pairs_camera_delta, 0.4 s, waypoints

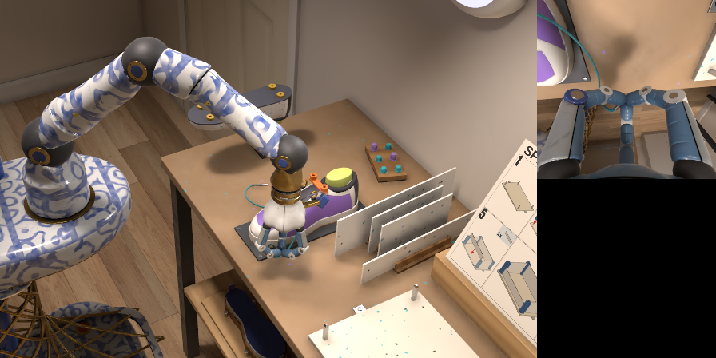R 27 159 1720, -5 82 57, -6 56 -82, 2, tips 0 -10 131, 7 4 131, -8 5 132. Base. Camera 1313, 2 -76 -65

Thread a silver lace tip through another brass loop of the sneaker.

position x=+27 y=+69 z=+14 rotation rx=+5.6 ry=-1.9 rz=-3.8 grip=-2 thumb thumb_x=+0 thumb_y=+6 thumb_z=-5 index index_x=-1 index_y=-1 index_z=-1 middle middle_x=+6 middle_y=-7 middle_z=-7 | base forward=+0 left=+0 turn_left=+0.0
